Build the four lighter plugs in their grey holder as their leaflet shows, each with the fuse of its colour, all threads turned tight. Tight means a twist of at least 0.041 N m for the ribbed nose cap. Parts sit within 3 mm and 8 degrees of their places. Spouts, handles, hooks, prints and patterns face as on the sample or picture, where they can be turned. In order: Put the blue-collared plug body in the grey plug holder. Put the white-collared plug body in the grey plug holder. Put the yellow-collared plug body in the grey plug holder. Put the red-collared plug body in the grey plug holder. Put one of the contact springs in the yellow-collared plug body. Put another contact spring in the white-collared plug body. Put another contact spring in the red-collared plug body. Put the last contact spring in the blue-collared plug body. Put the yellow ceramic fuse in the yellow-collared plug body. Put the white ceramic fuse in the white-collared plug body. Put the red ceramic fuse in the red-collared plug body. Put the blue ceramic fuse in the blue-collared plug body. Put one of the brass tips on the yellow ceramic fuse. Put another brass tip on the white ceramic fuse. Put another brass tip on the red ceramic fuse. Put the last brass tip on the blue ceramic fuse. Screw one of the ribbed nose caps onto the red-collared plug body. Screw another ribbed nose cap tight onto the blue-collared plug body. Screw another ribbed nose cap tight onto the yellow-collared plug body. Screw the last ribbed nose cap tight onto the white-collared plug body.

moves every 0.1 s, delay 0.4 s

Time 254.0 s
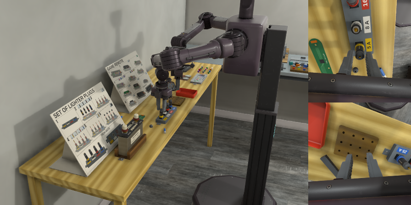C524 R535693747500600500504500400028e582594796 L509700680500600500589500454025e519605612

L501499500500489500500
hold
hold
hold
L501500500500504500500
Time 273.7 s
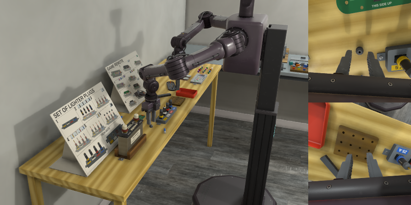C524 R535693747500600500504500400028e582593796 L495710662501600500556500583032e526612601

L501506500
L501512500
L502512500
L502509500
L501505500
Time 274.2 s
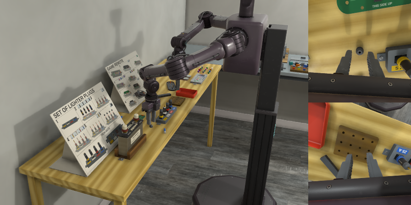C524 R535693747500600500504500400028e582593796 L495711662500600500556500583032e526612601

L501501500
hold
L501499500500500500482
L501499500
hold
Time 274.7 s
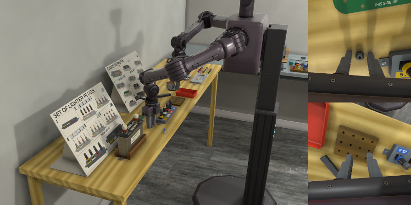C524 R535693747500600500504500400028e581593796 L495716662500600500556500583032e526614602

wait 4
L501499500500500500495
hold
hold
L501491500
L502481501
L504469506501499500500e497487498
L509461512500497500500e494484503
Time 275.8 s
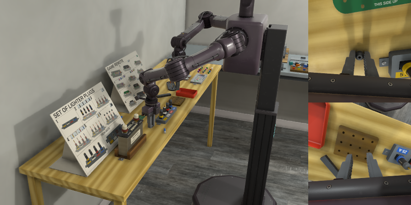C524 R535693747500600500504500400028e582593796 L495716662500600500556500583017e526615602

L516463523500497500500e490482512
L523471534500497500500e485478525
L527477541499496500500e483476534
L528482543500496499500e485480538
L527489540500497499500e489489537
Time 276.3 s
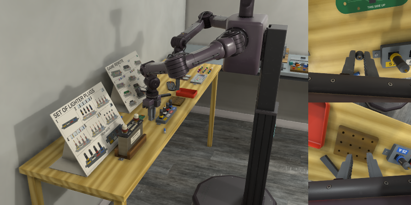C524 R535693747500600500504500400028e582593796 L497704664500600500555500584017e525609601

L524494534500497500500e493499533
L515503522e496504524
L507510509501499500500e499507512
L502508502
hold
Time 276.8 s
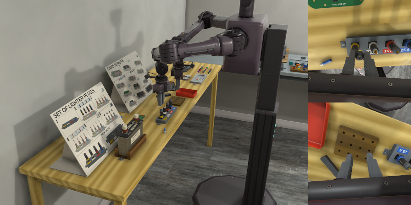C524 R535693747500600500504500400028e582593796 L510692686500600500549500587017e517599617

L501500499500500500500
hold
L501499500500499500500
L501501500500495500500
L501502499499490500500
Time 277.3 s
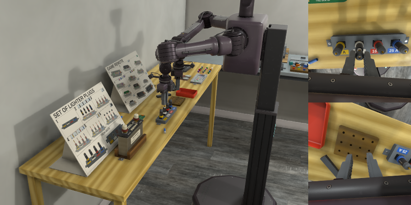C524 R535693747500600500504500400028e581593796 L514695692500600501547499588017e517601623

L501503499500488501500
L501504500500488501500
L501504500500489500500
L501503500500490500500
L501503499500491500500
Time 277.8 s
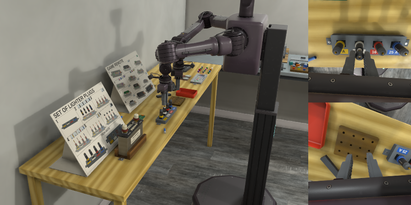C524 R535693747500600500504500400028e582593796 L514696692500600500540500592017e517601623

L501504499500493500500
L501504499500496500500
L501503500500502500500
L501502500500523500500
L501500500500544500500e498491504
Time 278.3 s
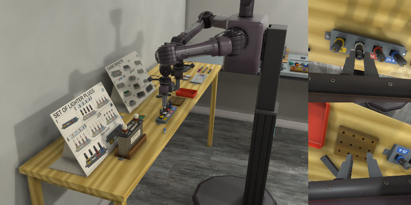C524 R535693747500600500504500400028e582593796 L514698692500600500520500598017e517604623

L501499500500553500500
L501500500500554500500e498489506
L501499500500554500500
L501499500500554500500e498486507
L501499500500554500500
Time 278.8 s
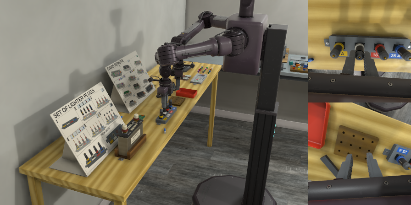C524 R535693747500600500504500400028e582593796 L514700692500600500549500587017e517603624

L501499500500554500500
L501499500501555500500
L501500499501555500500e500487508
L501500500500554500500
L501499500500554500500
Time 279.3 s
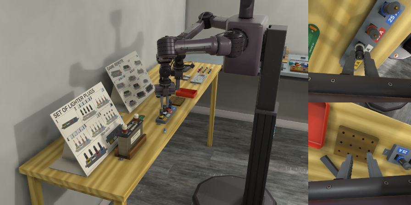C524 R535693747500600500504500400028e582594796 L514700692500600499600500501017e516596627

L501499500500554500500e500486508
L501499500500554500500
L501500500500554500500
L501500500501554500500e501497505
L501499500501554500500e500502499
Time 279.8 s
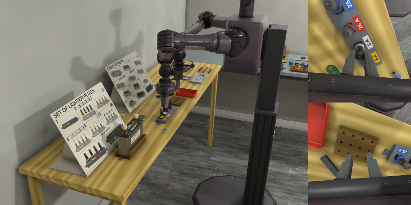C524 R535693747500600500504500400028e582593796 L514700692500600500550500414017e515589630

L501499499500554500500e500502500
L501500499500554500500e500503501
L501500500500555500500
L501499500500555500500e500500503
L501499500500554500500e500501501
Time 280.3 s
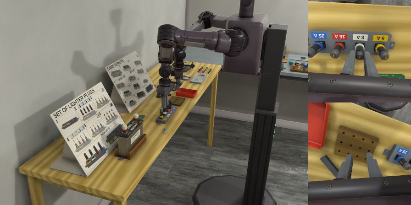C524 R535693747500600500504500400028e581593796 L514700692500600500451500413017e516585633

L501500499501554499500e500502500
L501499499500555499500e499504498
L501499500500554500500
L501500500500554500500e500502503
L501500500500555500500
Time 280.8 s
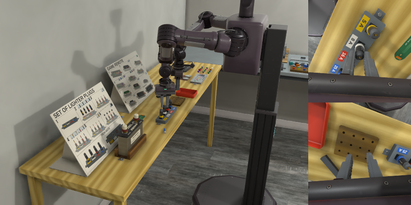C524 R535693747500600500504500400028e582593796 L514700692500600500400500499017e516584634

L501499499500551500510
L501499500500533500508
L501499500500513500500
L501500500501504500500
hold
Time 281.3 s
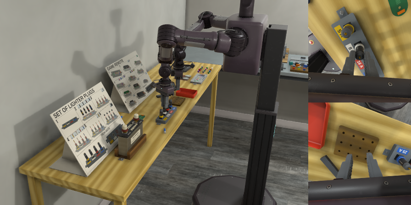C524 R535693747500600500504500400028e582593796 L514700692500600500450500586017e516584634

hold
L501499499
hold
hold
L501499499499475500500
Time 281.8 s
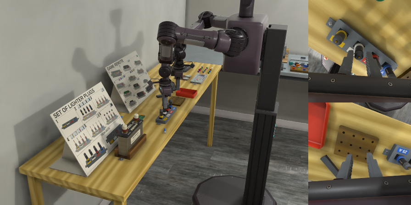C524 R535693747500600500504500400028e582593796 L514700693500600500479500598025e516581636

L500498499499450500500
L500499499500442501500
L501499499500442501500
L501500499500442500500
L501500499500442500500
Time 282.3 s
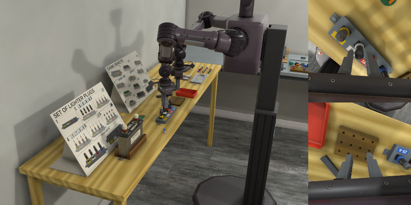C524 R535693747500600500504500400028e582593796 L514700692500600499454501589025e516583635

L501499499500443501500
L501499500500442501500
L501500500500442500500
L501500499500442500500e501512496
L501499500500443501500
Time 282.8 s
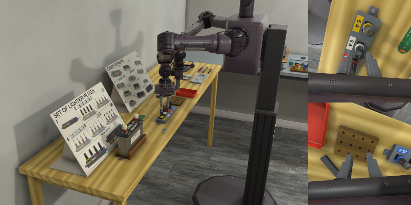C524 R535693747500600500504500400028e582593796 L514700692500600499400500497025e515592629

L501499500500442501500
L502500500500442500500
L501500499500442500500e501509499
L501499499500442500500
L501498500500443501500e501506499
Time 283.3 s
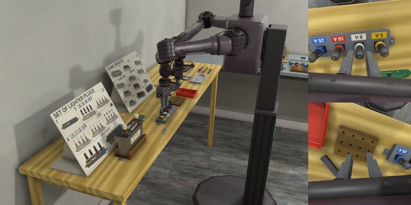C524 R535693747500600500504500400028e582593796 L514700692500600500458500409025e516599626

L501500500500442501500e500501502
L501500500500442500500e500501503
L501499500500442500500e499498503
L501499500500443500500
L501499500500442500500e500500502
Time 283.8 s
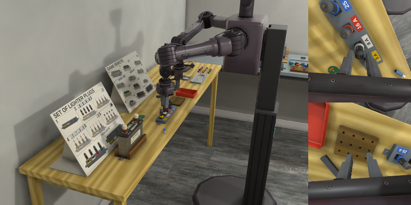C524 R535692747500600500504500400028e582593796 L514700692500600500563500422025e517604624

L501500499500446500489
L501499500500467500500
L501500499500489500500
hold
hold
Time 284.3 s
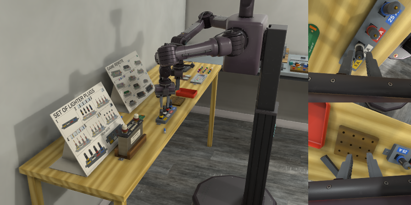C524 R535692747500600500504500400028e582593796 L514699692500600500598500522025e517604624

hold
L501499500500504500500
L501499500500524500496e498492504
L501499500500546500500
L501499499500556500500
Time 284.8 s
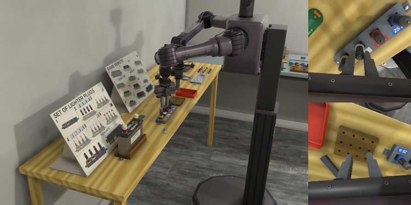C524 R535693747500600500504500400028e582593796 L514700692500600500592500540017e517605623

L501499499500557500500e498488506
L501500499500558500500
L501500500500558500500
L501499500500557500500e499488507
L501499499500557500500
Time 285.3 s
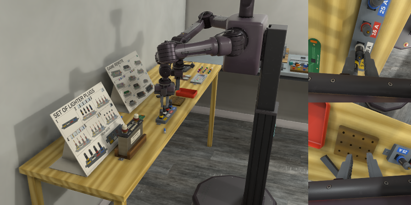C524 R535693747500600500504500400028e582593796 L514700692500600500596500472017e516602625

L501500499500557500500e498486508
L501500500500558500500
L501499500500558500500
L501500499500558500500e500485509
L501500499500558500500
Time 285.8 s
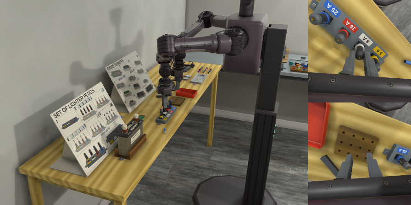C524 R535693747500600500504500400028e581592796 L514700692500600500518499402017e516595628

L501500500500557500500
L501500500500557500500e501494506
L501500500500558500500e500499502
L501500499500557499500e500501502
L500500499500557499500e500501502
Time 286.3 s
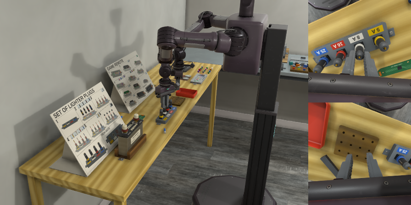C524 R535693747500600500504500400028e581593796 L514700692500600500419499441017e516586632

L501499500500557500500e500501501
L501500500500557500500e499503499
L501500500500558500500
L501500499500554500510
L501500499500535500508
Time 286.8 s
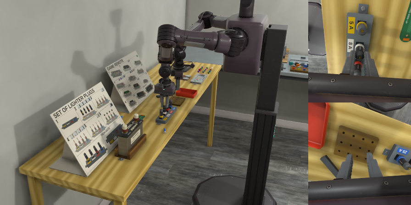C524 R535693747500600500504500400028e582593796 L514700692500600500411500545017e516584634

L501499500500514500500
L501500500500504500500
hold
L501499499
hold
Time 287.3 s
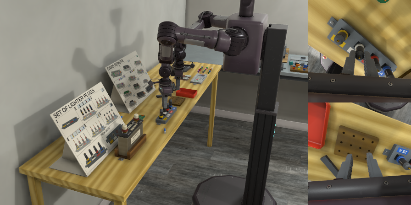C524 R535693747500600500504500400028e581593796 L514700692500600500477500597017e516582636

hold
hold
L500499499500475500500
L500499499500450500500
L501500499501443500500
L501500499501443500500
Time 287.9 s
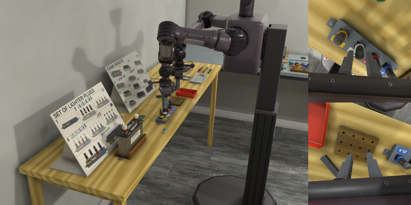C524 R535693747500600500504500400028e581593796 L514700692500600500478500598025e516581636

L501500500500442500500
L501499500500442500500
L501499500500442500500e500514494
L501499500500442500500
L502499500500442500500
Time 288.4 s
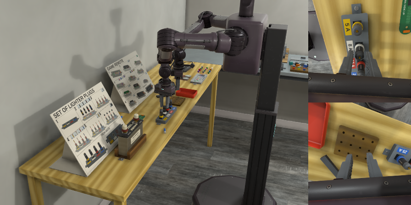C524 R535693747500600500504500400028e581593796 L514700692500600500409500541025e515588631

L501499499500442500500e501512496
L501500499500443500500
L501500500500443500500
L501500499499442500500
L501499500499442500500e501510500
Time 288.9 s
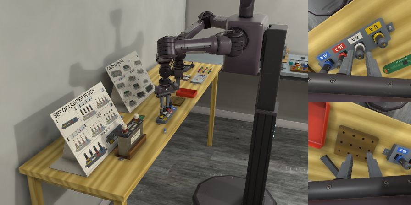C524 R535693747500600500504500400028e582593796 L514700692500600500423500436025e516596626

L501499500500442500500
L501499500500442501500
L501500499500442500500e500501503
L501500500500442500500
L501499500500442500500e500500503
